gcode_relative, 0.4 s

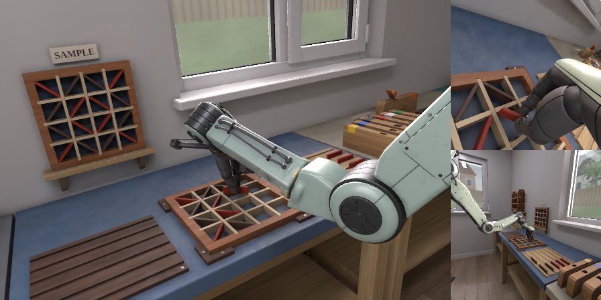R 600 -337 43, -5 -8 -100, -6 -99 9, 0, tips 20 44 148, 23 65 150, 8 54 76, -13 51 68. Base. Camera 319 378 449, 36 -86 -37, -93 -36 -9

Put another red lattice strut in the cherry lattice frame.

G91 G1 X3.6 Y0.4 Z-4.2 A-0.2 B0.7 C-0.2 S0.3
M100 (middle) 0.0 0.5 -1.2
M100 (ring) -1.0 1.0 -0.9
